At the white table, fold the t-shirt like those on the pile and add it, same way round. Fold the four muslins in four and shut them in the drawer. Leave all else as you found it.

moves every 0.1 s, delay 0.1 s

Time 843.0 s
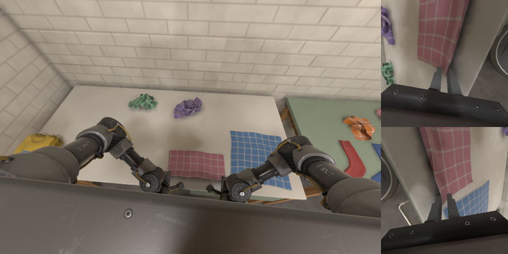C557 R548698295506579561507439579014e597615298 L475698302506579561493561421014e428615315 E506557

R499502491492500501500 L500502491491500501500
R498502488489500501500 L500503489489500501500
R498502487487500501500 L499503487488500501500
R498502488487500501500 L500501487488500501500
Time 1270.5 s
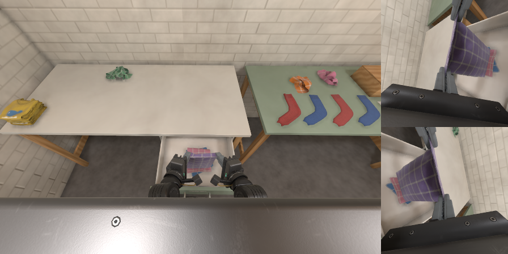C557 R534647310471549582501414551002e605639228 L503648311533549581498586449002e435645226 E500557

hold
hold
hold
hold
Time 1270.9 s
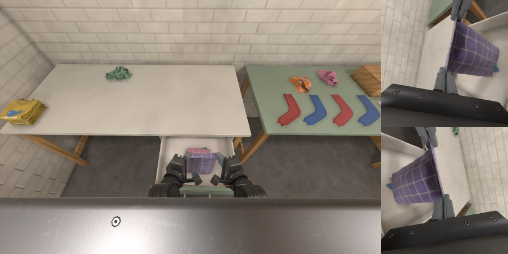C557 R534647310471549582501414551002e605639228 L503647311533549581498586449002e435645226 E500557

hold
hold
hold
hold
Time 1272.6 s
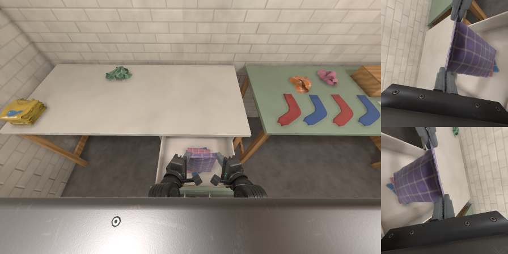C557 R534648311471549582501414551002e605638228 L503648311533549581498586449002e435645226 E500557

R501512504498501499500 L501512505498499500500
R501515506498501499500 L501515506498499500500
R501518508 L501517508498498501500
R501518509498500500500 L500518510498497502500
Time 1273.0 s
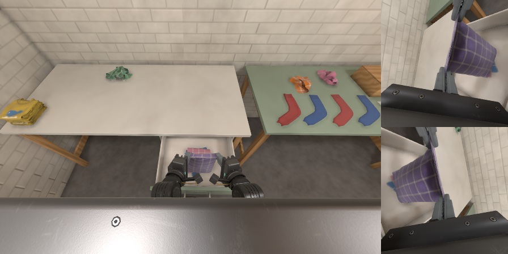C557 R534653312472551582501415553002e606638230 L503653313531551580499585447002e434645228 E500557

R501516511498500500500 L500516512498497502500
R501515513497501500500 L500515513498498502500
R500513514 L500514514498498501500
R500512515497501499500 L500513515498498501500
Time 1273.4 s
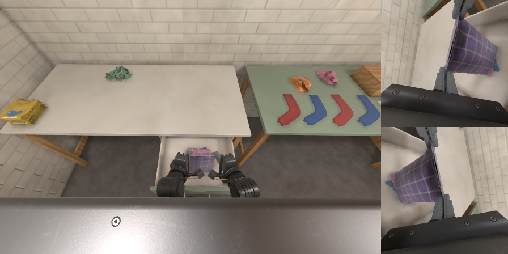C557 R534660317473553580502417555002e609637236 L503660318527554580499583445002e435646232 E500557

R500512516 L500511516497498501500
R501512517497501499500 L500511516497498502500
R501512517 L500511516498498502500
R500511516497501500500 L500512516498498501500
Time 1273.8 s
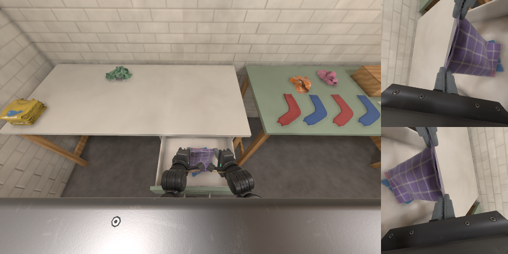C557 R534665324475556579501419558002e610637243 L503665325523557579499581442002e437646237 E500557

R500511516497501500500e504496521 L501512516497499501500
R500512515497500499500e504496520 L500512516497499501500
R501513515497500499500 L500513515497499501500
R501513515497500500500 L500513515497499501500
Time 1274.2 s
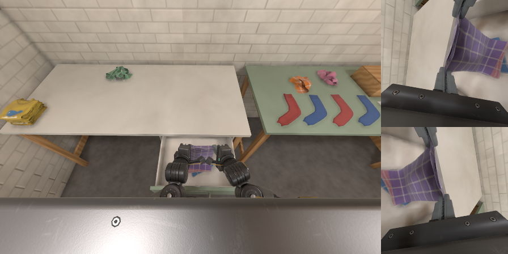C557 R535671331476559577501421561002e611636252 L503671332520560577499579439002e438646244 E500557

R501513515497500500500 L501513514497499501500
R500514514496500500500 L500513514497499501500
R500514514496500500500 L500514514497499501500
R500514514497500500500 L500514514496499501500
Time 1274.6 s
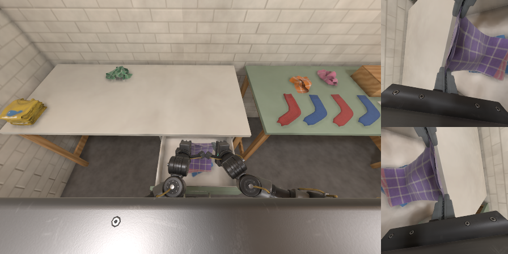C557 R535676337476563574501424565002e612635257 L504676337518563575499577436002e439646248 E500557

R500514513497501500500 L500514514496499501500
R500514513497501500500 L500514513497499501500
R500514513497500499500 L500514514497499501500
R500514513497500499500 L500514514497499501500
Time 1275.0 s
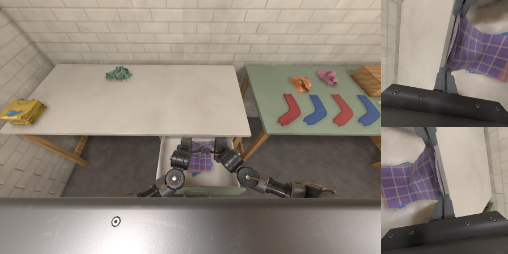C557 R535682343478566572502426568002e611634261 L504682343516567572499573432002e441645252 E500557

R501515513497500500500 L500515513497499501500
R501515514497500500500 L500515513
R500515513497500500500 L500515513497500500500
R500516512497501499500 L500516512497500500500
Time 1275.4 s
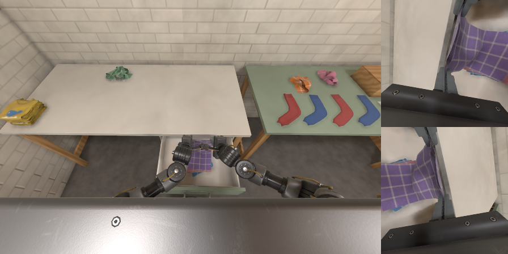C557 R535688348478569569501429570002e608634265 L504688349514570570499571430002e444645256 E500557

R500517510497501499500 L500516510497500500500
R500516509497500500500 L500516509498500500500
R501516508498500500500 L500516508498500500500
R501516506498500500500 L500516506
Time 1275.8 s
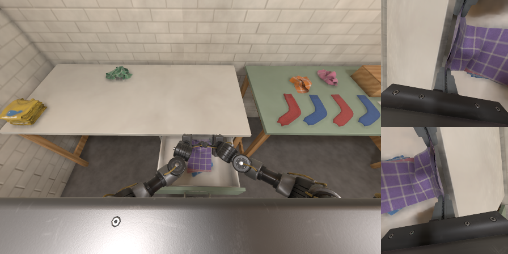C557 R535695353479571567502432573002e605635268 L504695354514573567499568427002e446644260 E500557

R500513504 L500513504499500500500
R500509503499500500500 L500509502499500500500
R500505501 L501504501
hold
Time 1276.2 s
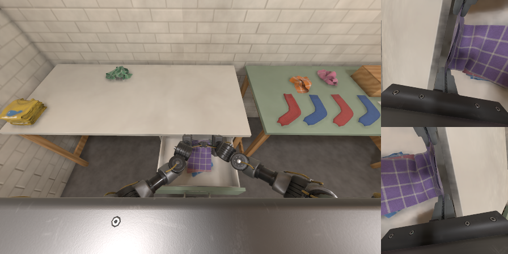C557 R535700354479572566502433574002e602635269 L504700355514574566499567426002e448643261 E500557

R500500500 L500500500
hold
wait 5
R499502498499500500500 L500502498499500501500
R499504495 L500504495
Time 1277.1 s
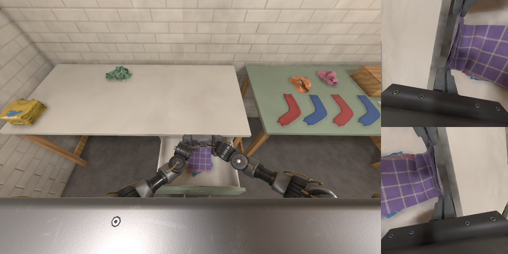C557 R535700355479572566502433574002e602635270 L504700355514574566498567426002e448643262 E500557

R499507491498501500500 L500507492498500500500
R499509488498501500500 L499509490498500500500
R499510487498501500500 L499510489497501500500
R499511486497501500500 L500511487497501500500
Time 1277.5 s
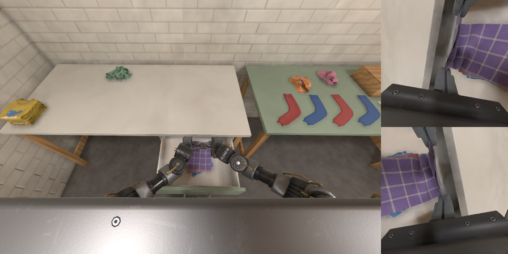C557 R535703351479574564502435576002e601636268 L504703352514575565498565424002e448643260 E500557

R499512486497501500500 L500512487497501500500
R499512486497501500500 L500512487497501501500
R499512486497501500500 L499512487497501501500
R500511487497501500500 L500512487497501500500
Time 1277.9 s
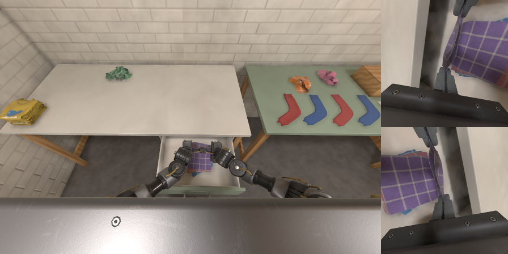C557 R535708346480576562503438578002e600637265 L504708347514578561497562422002e448644258 E500557

R500511487497500500500 L500512487497501500500
R500512486497500500500 L499511487497500500500
R500512486496501500500 L499511487497500500500
R500512486496501500500 L499512487496501500500
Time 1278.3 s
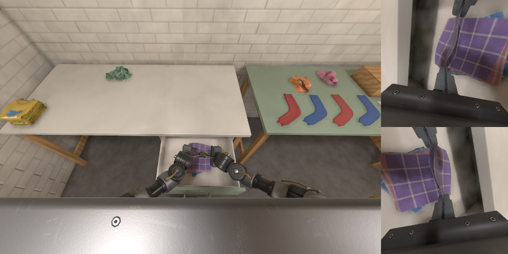C557 R534713339481579558504442581002e600639262 L503713341514581557496558419002e448645254 E500557

R499511486496501500500 L500512487496501500500
R499511485496501500500 L499512487496501500500
R499511485496501501500 L499511486495501500500
R499511486495501501500 L499511486495501500500
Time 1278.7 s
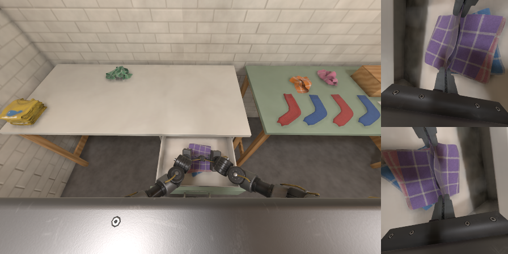C557 R534717334482582554505446584002e599639260 L503718336515583553495554416002e448645253 E500557

R499511485495501500500 L500510485495501501500
R499510484494500500500 L500510485494501501500
R499509484493500501500 L499509486494500500500
R500508486493501501500 L499508486494500500500
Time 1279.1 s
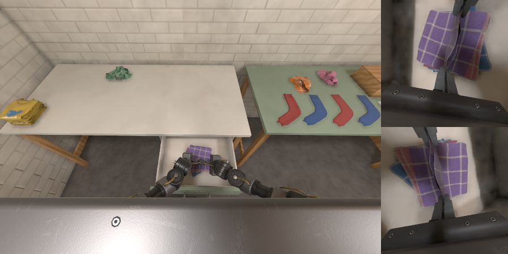C557 R534722328481585548506452587002e598640257 L503722330515587547493548412002e448645251 E500557

R500506488495501500500 L500505489495501501500
R500504491496500500500e501499501 L500504492495501501500
R500502495 L500502495
L500501498
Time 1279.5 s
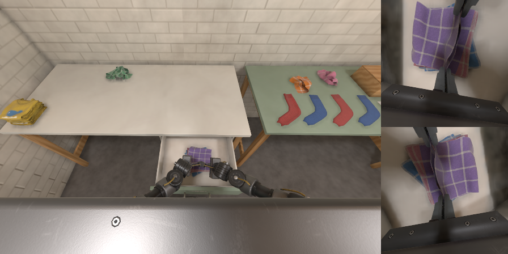C557 R534725323481589542507459591002e598640256 L503725326515591540492541409002e448645250 E500557

hold
hold
hold
R499500500499500500500 L500500499500500499500
R499501499498500500512 L500501498499500499512
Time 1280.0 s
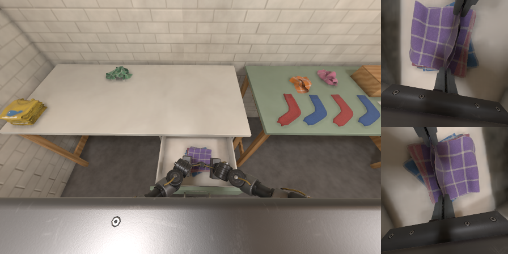C557 R534725322481589541507460591002e598640256 L503725325515591539492540409002e448645250 E500557

R499501499498500501500 L500501498498500500500
R500500498498500501500 L500501498497500500500
R500500497497500500500 L500500498
R500500497497500500500 L500500497498500500500
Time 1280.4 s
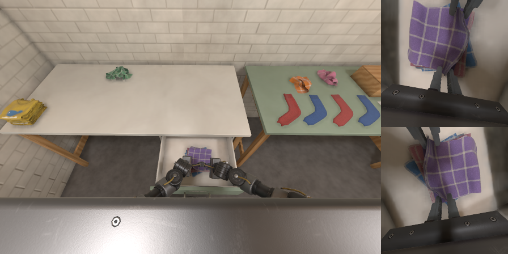C557 R534725322480590538508462592014e598640257 L503725324515592536493538408014e449645249 E500557

R500500497497500500500 L500500496497500500500
R500501496496500500500 L500501495495500500500
R500502494493500501500 L500502494493500501500
R500502492491500501500 L499502492491500501500
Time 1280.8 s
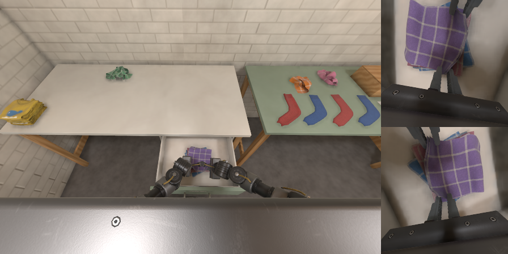C557 R534726320480592533508468594014e597640257 L503726322515594531493533406014e450645250 E500557

R500502490490500501500 L500502490490500501500
R499503488490500501500 L500503488490500501500
R499503486490500501500 L500503487490500501500
R500503487490500500500 L499502487490500501500
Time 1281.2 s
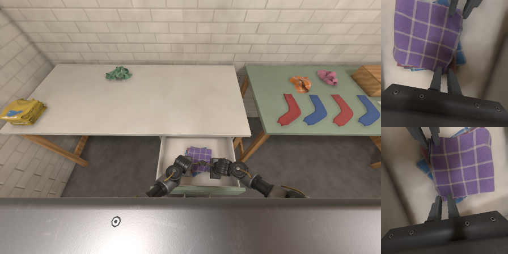C557 R534726316479595522508479598014e595641257 L503727319514597520492521403014e452645250 E500557

R500501491492500500500 L500500491492500500500
R500498496495500501500 L500498496495500500500
R500494499 L500495499
R500491500499500500500 L500491500
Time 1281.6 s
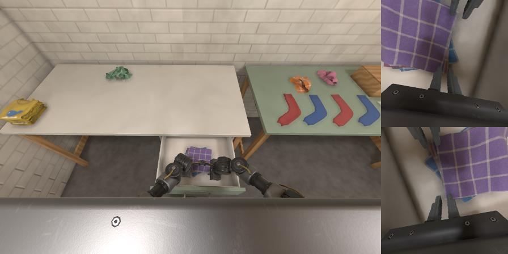C557 R534726312478597511508491599014e593641258 L503727315513599508492509401014e455644250 E500557

R500488499 L500488499
R500485500 L499485499
R501479501501499499500 L499479500501499501500
R501473503503498499503 L499473501503498501503
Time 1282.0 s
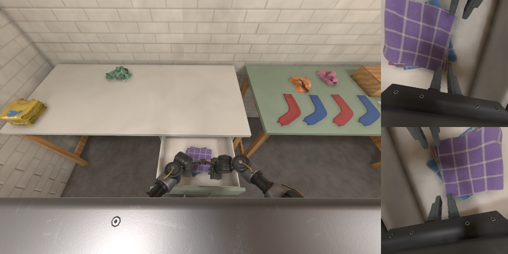C557 R534721313478597511508491599014e594641257 L503721315513599508492509401014e453645248 E500557

R502467504505498498500 L498466502505498501500
R503463505506498498504 L497463502507497501504
R503464505507499498500 L496465502507494501500
R503468506506502498500 L496468502506492500500
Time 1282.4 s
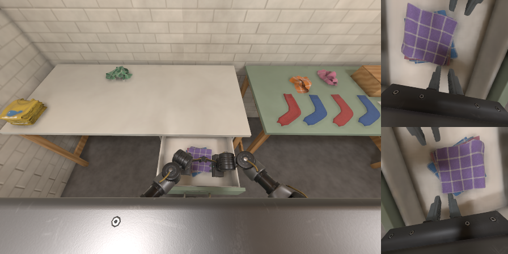C557 R535707314480596517505483598018e596641256 L502707315511598517496517402018e445646247 E500557

R504472505504508500500 L495472502505489498500
R504476504503513502500 L493476502503486497500
R505479503502515502500 L491479502503485496500
R505480503502516502503 L491480503503485496503
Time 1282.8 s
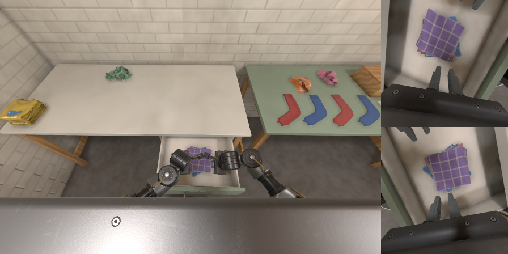C557 R536695316482595526518477596018e593642252 L499695316510596525514523404018e436645250 E500557

R506482503502516502500 L489483503502485496500
R506483503502516502500e470508482 L488484504502484495500
R506485502502516502500e462508477 L488484504503484495500
R507485501502516502500e463506475 L487484503503484496500
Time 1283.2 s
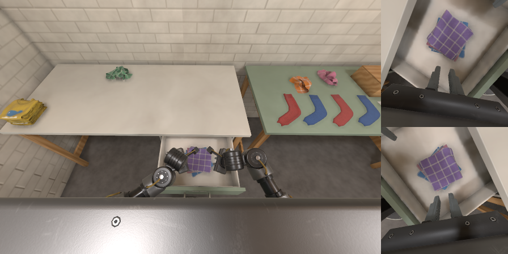C557 R539688317486594532540476588021e581645244 L495688317510595531537525410021e428644254 E500557

R508485501502516502500e474503478 L485486503503485496500
R508486502502516502500e485501483 L485486504502485496500
R509486503502516502503e492500488 L485486504502485496503
R509485503502516502500e494500492 L486486504503485496500
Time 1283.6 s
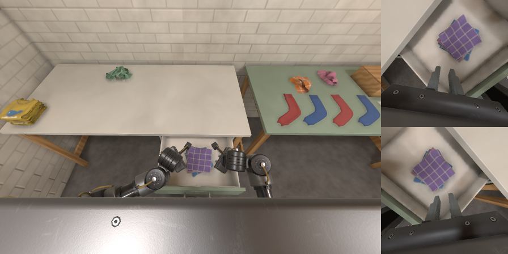C557 R542682318490593537558475578021e574646238 L490683319509593536555526420021e421642260 E500557

R509484503502516502500e493500493 L484486503503485495500e476485528
R508485503503515503500e491500493 L483485503502485495500e477485526
R509485503503514505500e489500492 L482485503502485494500e477485520
R510484503503514506500e487499491 L482485503503485494500e477485515
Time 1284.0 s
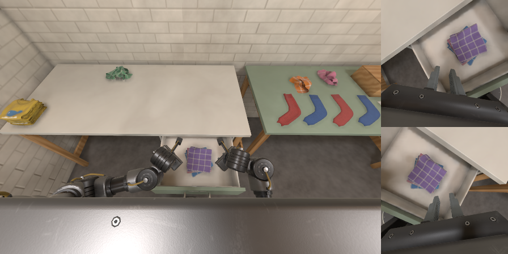C557 R546675319496591542577476560024e569646233 L482675320506591542574524438024e408634273 E500557

R510484503503514507500e486498491 L481485503503486493500e476484512
R511485504503514506503e486499493 L479485503503486493503
R512485504504514506500e485499494 L477485504503486493500
R512485504504514506500e485498495 L476486504502485493500
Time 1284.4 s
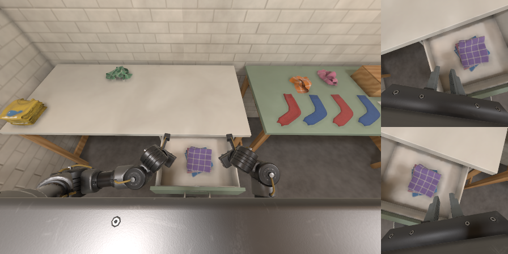C557 R550669321496589546589482542024e562645230 L474669322506588547588518456027e397627279 E500557

R512485504503514507500e485497495 L476486504502485493500
R513485505503514507500e486497496 L475486503503486493500
R513485504503514506500e493499497 L473486504503486494500
R514486505503514506500e500500497 L472487504503486494500
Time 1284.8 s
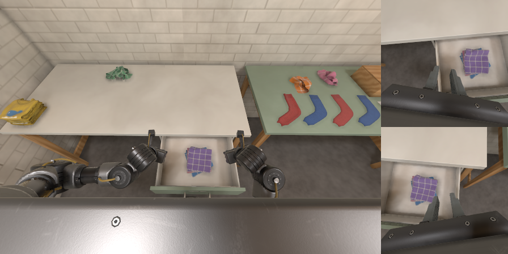C557 R555663323497586551597490522027e556644228 L463664323504586552596510476027e387619280 E500557

R514487505503513506500 L474487504503486493500
R513489504503512506500e503500498 L476489503502488494500
R510490503503510504500e508501499 L480491503502490495500
R508493502502507503500e509501499 L485493502502493497500
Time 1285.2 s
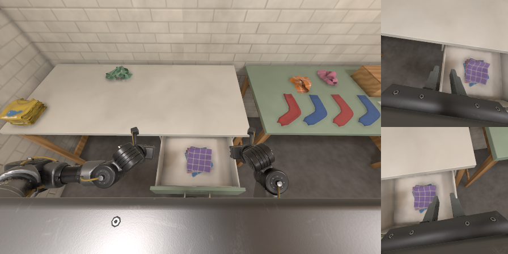C557 R561658324499584555600498504027e557644227 L452658324502583555600502494027e379613278 E500557

R505496502 L492496502501496499500
L497499501
hold
L500500500500500500500
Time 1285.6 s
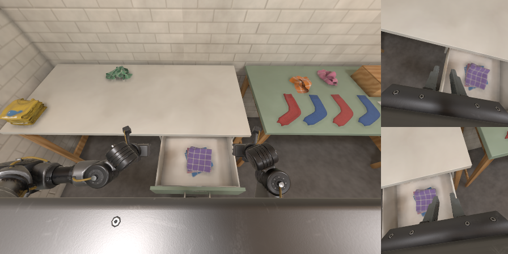C557 R562657325500583556600500500027e557644227 L449657325500583556600500500027e377611277 E500557

hold
B500500502
B500500507
B500500514
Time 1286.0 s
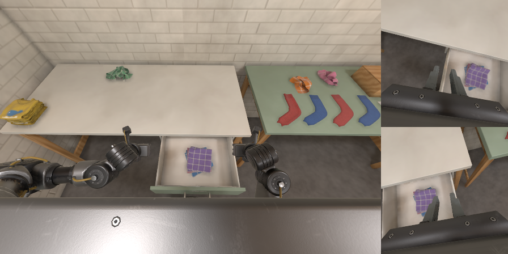C557 R562657325500583556600500500027e557644227 L449657325500583556600500500027e377612277 E500557

B500500522
L499500499 B500500530
R499500500 B500500537
B500500544
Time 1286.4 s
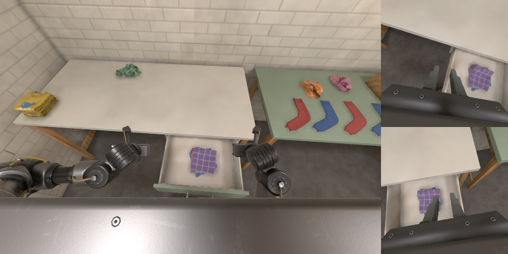C557 R562657325500583556600500500027e557644228 L449657325500583556600500500027e377611277 E500557

B500500550
B500500556
R499499500 L499500500 B500500562
B500500566
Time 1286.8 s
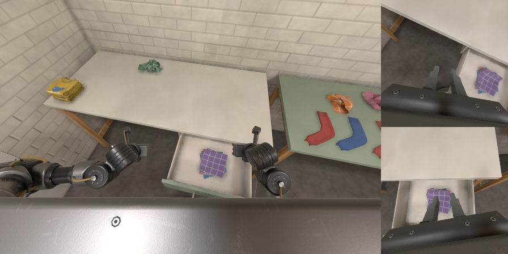C557 R562657325500583556600500500027e557645228 L449657325500583556600500500027e377611277 E500557

B500500570
B500500574
L500500499 B500500577
R500500500 B500500581
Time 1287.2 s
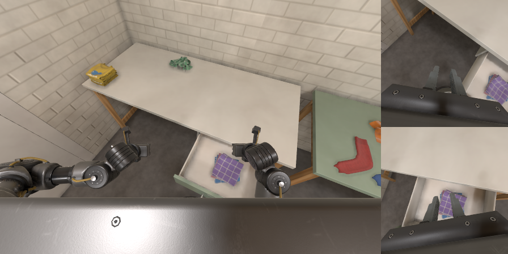C557 R562657325500583556600500500027e558645226 L449657325500583556600500500027e378611281 E500557

B500500583
B500500583
B500500584
B500500585
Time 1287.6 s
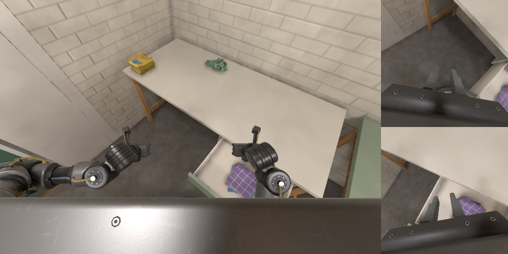C557 R562657325500583556600500500027e558645226 L449657325500583556600500500027e379611281 E500557

B500500583
B500500581
B500500578
B500500576
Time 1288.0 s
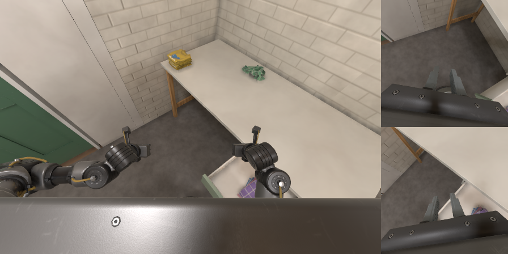C557 R562657325500583556600500500027e558645228 L449657325500583556600500500027e377611277 E500557

B500500571
B500500568
B500500563
B500500558
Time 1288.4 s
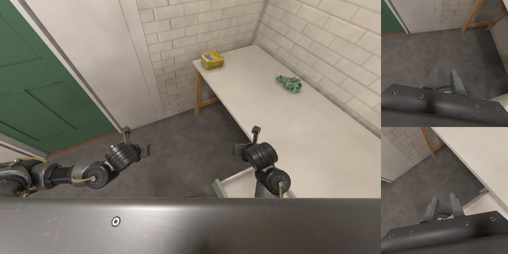C557 R562657325500583556600500500027e558645228 L449657325500583556600500500027e377611277 E500557

B500500552
B500500545
R501500499 B500500539
L501500501 B500500532
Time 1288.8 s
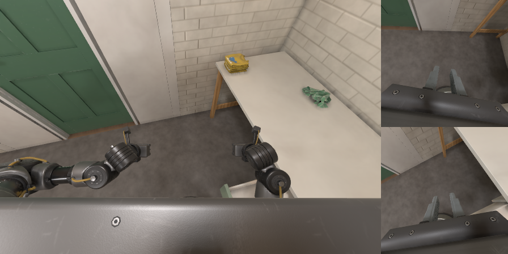C557 R562657325500583556600500500027e558645228 L449657325500583556600500500027e377611277 E500557

B500500524
B500500516
R501500500 L501499500 B500500510
B503500503
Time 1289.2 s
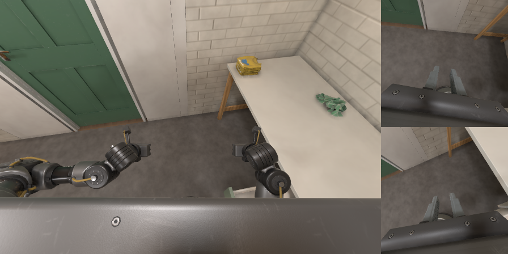C557 R562657325500583556600500500027e557644228 L449657325500583556600500500027e377611277 E500557

B513500500
B528500499
L500502504 B542500500
B551500500
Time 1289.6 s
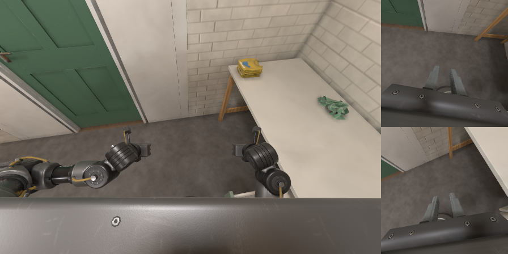C556 R562656326500583556600500500027e557645228 L449657326500582557600500500027e377612277 E500557

B557500500
B557500500
B552500500
B543500500
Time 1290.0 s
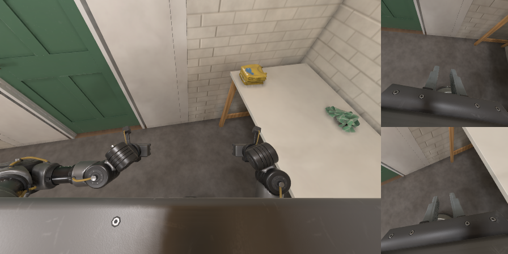C557 R562657324500583555600500500027e557644227 L449657325500583556600500500027e377611276 E500557

B530500500
B515500500
B505500497
B504500491
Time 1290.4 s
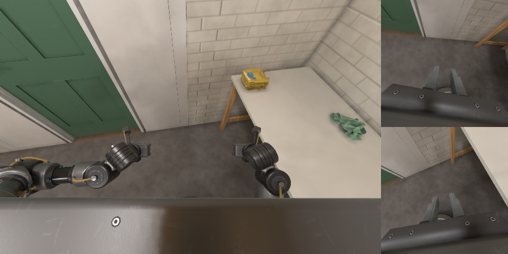C557 R562657324500583555600500500027e557644227 L449657324500583556600500500027e377612276 E500557

B508500483
B514500474
R502503504 L501502505 B519499466
B523499458
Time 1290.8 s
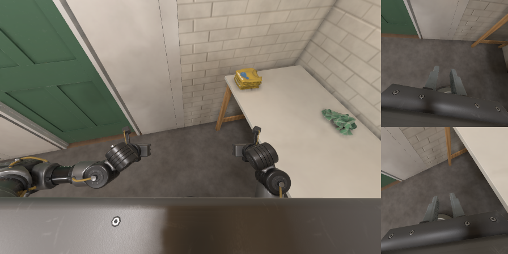C557 R562657325500583556600500500027e557645228 L449657325500583556600500500027e376611275 E500557

L502500501 B526499452
B529499447
B532498440
B536498433
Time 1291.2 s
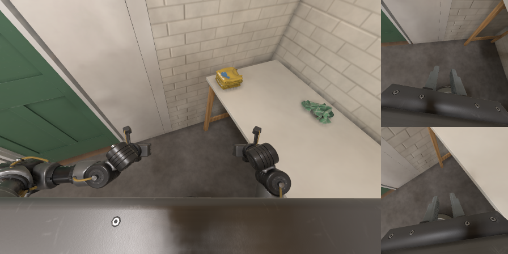C557 R562657325500583556600500500027e557644227 L450657325500583556600500500027e376612273 E500557

R501501502500501500500 B539497429
R501500501 B541497426
B542497424
R501500499 B543497422
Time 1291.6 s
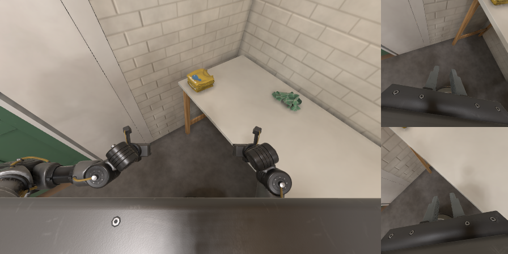C557 R563657324501583556600500499027e558645226 L450657325500583556600500500027e376612271 E500557

B544496419
B545496416
B545496418
L502500501 B544496421
